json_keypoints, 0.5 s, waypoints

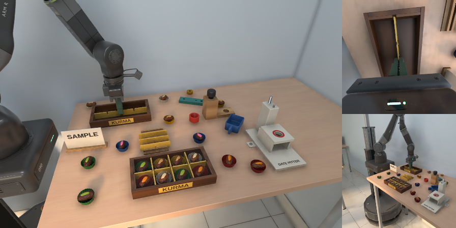R 402 159 830, 0 0 -100, 1 -100 0, 2. Base. Camera 475 -540 1286, 15 80 -58, 98 -20 -2
{"arm": {"points": [402.0, 159.8, 950.0, 402.1, 170.4, 830.0, 402.2, 148.4, 830.0]}, "base": [0.0, 0.0, 0.000]}

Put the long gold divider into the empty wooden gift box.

{"arm": {"points": [402.0, 159.8, 949.9, 402.0, 177.4, 829.9, 402.3, 141.4, 830.0]}, "base": [0.1, 0.0, 0.000]}
